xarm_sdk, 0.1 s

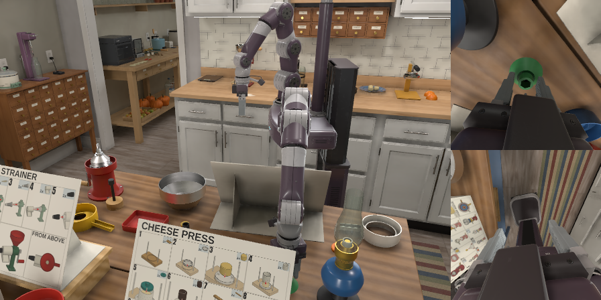R 283 -36 1106, 0 0 -100, 0 -100 0, 94. L 126 709 820, 0 -1 -100, 96 29 0, 47. Base. Camera 235 1528 1588, 8 -91 -40, -100 -8 -1
right.set_servo_cartesian([283.0, -36.1, 1105.5, -180.0, 0.1, 0.0])
right.set_gripper_position(850)
left.set_servo_cartesian([126.2, 708.5, 819.7, -179.9, 0.5, 106.7])
left.set_gripper_position(422)
base.move(0.0, 0.0, 0.0)

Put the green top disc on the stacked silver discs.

right.set_servo_cartesian([283.2, -36.2, 1105.4, -180.0, 0.1, 0.0])
left.set_servo_cartesian([126.0, 708.5, 816.0, -179.9, 0.4, 106.6])
base.move(-0.2, 0.1, 0.0)
